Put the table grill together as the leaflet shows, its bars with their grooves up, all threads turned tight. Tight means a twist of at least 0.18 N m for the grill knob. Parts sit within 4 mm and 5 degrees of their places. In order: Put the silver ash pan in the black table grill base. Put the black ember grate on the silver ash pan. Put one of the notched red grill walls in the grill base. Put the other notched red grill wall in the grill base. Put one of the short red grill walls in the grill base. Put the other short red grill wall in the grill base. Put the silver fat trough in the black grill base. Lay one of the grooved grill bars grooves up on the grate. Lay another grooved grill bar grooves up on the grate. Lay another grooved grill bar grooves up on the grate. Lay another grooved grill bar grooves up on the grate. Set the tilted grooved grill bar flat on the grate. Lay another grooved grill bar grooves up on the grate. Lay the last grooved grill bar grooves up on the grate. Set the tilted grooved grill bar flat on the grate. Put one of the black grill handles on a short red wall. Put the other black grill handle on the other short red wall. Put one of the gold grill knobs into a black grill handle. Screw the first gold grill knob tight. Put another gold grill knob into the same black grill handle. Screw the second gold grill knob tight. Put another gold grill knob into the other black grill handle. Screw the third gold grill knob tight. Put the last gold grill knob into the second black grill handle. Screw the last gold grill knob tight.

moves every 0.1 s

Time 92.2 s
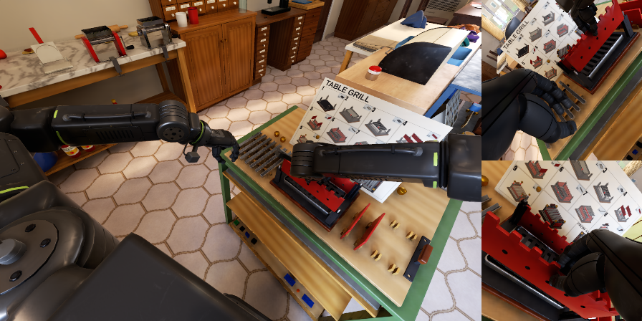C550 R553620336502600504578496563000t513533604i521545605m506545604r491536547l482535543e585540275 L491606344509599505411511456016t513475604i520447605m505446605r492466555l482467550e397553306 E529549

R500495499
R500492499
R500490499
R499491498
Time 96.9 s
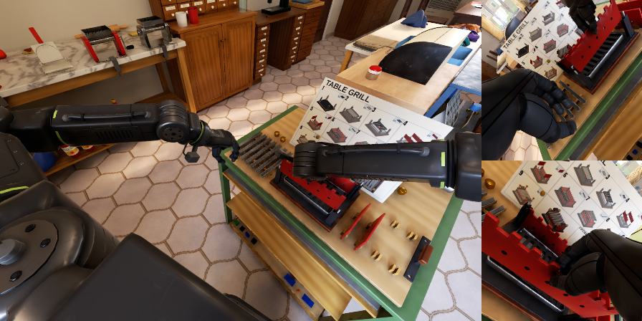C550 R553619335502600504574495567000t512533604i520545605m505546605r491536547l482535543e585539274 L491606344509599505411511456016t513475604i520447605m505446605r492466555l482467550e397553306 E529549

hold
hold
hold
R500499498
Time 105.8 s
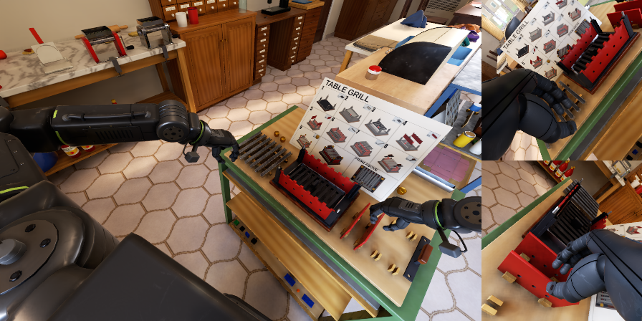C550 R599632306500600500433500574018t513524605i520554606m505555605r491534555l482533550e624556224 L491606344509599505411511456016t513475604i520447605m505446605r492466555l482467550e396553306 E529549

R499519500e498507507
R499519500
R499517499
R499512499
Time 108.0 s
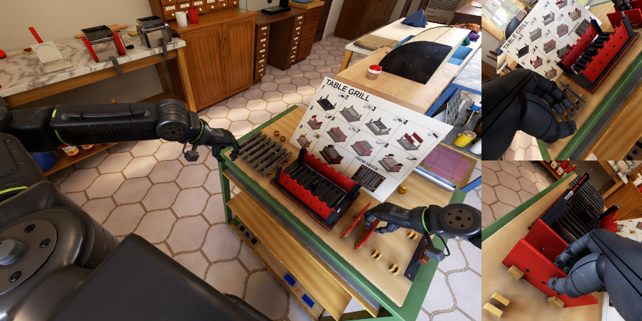C550 R598640307500600500433500574005t513531605i520548606m505549605r491534555l482533550e623560227 L491605344509599505411511456016t513475604i520447605m505446605r492466555l482467550e396553306 E529549

Rt500505500i500494500m500495500
Rt500504500m500495500
R500498499t500501499i500499499m500495500
R500497499t500507498i499495498m500499499
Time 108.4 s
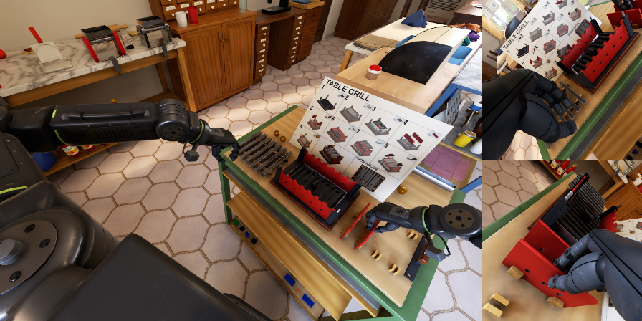C550 R598640307500600500433500574002t513530605i520545606m505545606r491534555l482533550e623560227 L491605344509599505411511456016t513475604i520447605m505446605r492466555l482467550e396553306 E529549

R500494499t501513496i499493498m500498498r500500498l500500499
R500489499t502518493i498492497m500496496l501500498
R499479499i498491497m500494497r500500497
R499470499t501516494i497490496m499493497l501501498
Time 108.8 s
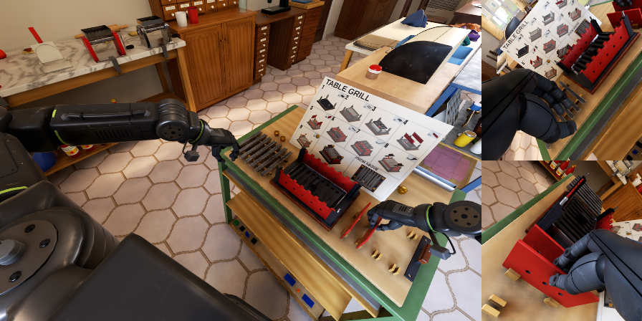C550 R598635307500600500433500574000t513533605i521545606m506546605r491534553l482533548e623558226 L491605344509599505411510456016t513475604i520447605m505446605r492466555l482467550e396553306 E529549

R497461503m499493497r500500498l501500498e502479496
R494456508r500500498l500500498e500479503
R488455517e497478512
R482455525t503516494r500500498l500500498e494478521
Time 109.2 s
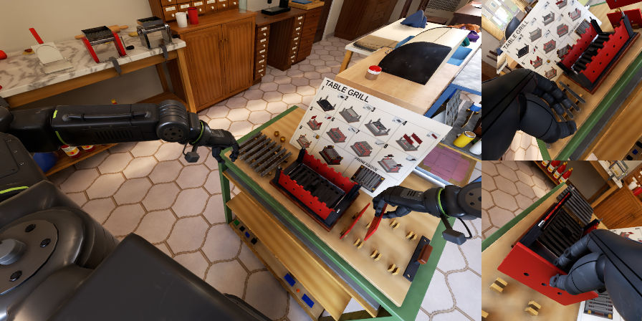C549 R596622311500600500433500574000t512533605i520544606m505546605r492534551l482533546e624552226 L491606344509599505411510456016t513475604i520447605m505446605r492466555l482467550e396553306 E529549

R478457531
R476459534r500500498l500501498
R476468535
R478482532
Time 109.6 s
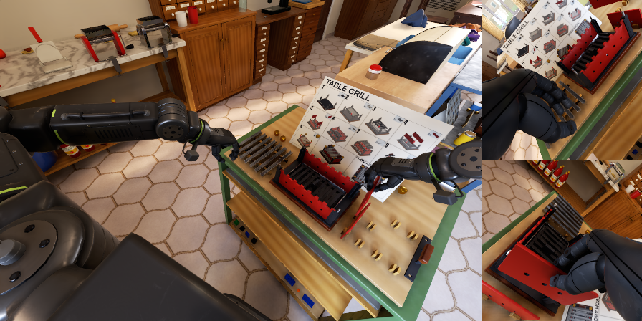C550 R588608323500600499433501574000t512533605i520544606m505546605r492534549l482534544e620544236 L491605344509599505411511456016t513475604i520447605m505446605r492466555l482467550e396553306 E529549

R485503522r500501499l500501499
R492518511501500500500e493508517
R498519502
R500510499
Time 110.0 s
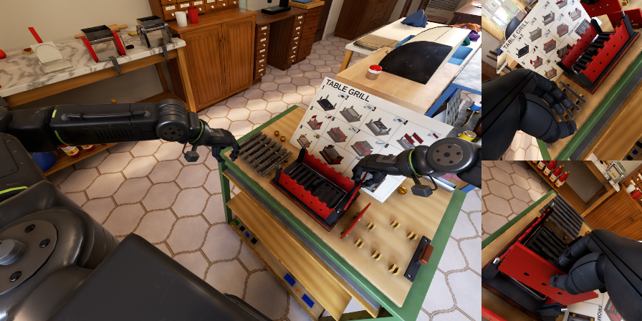C550 R585613327500600500433500574000t512533605i520544606m505546605r492534548l482535543e617546243 L491605344509599505411510456016t513475604i520447605m505446605r492466555l482467550e396553306 E529549

Rr500501499
hold
hold
R500500498502503500500
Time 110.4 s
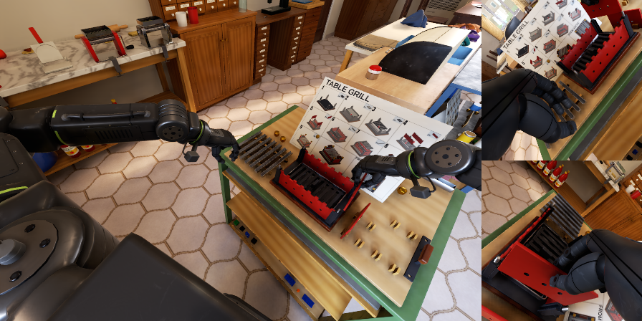C550 R585613328500600500433500574000t512533605i520544606m505546605r492535547l482535543e617547243 L491605344509599505411511456016t513475604i520447605m505446605r492466555l482467550e396553306 E529549

R500501498504506501500
R501502497506508502500
R501502497506508502500
R500503497
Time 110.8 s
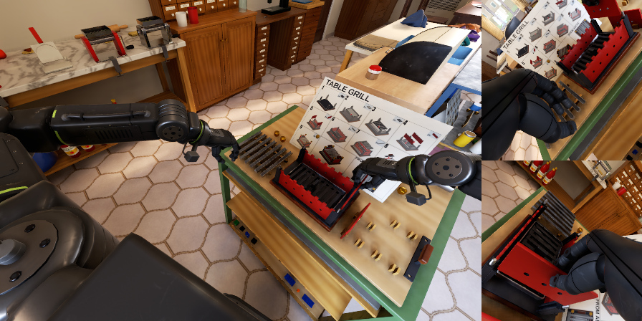C550 R585614327499600507440494580000t512533605i520544606m505546605r492535547l482535543e619547240 L491605344509599505411511456016t513475604i520447605m505446605r492466555l482467550e396553306 E529549

R499504498502503501500
Rt504516494m500492496r500501499
hold
R500499498
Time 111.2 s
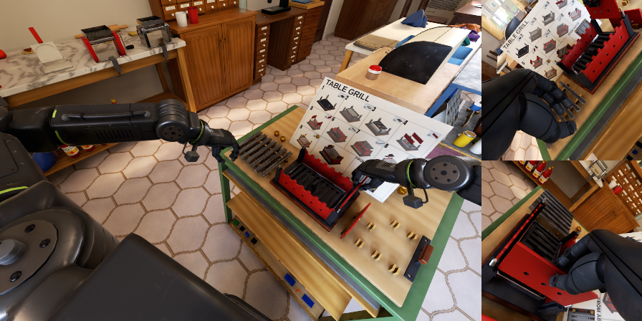C550 R585616327498600508441493581000t513532605i520544606m506546605r492536547l482535543e619547239 L491605344509599505411511456016t513475604i520447605m505446605r492466555l482467550e396553306 E529549

hold
hold
hold
R500499497
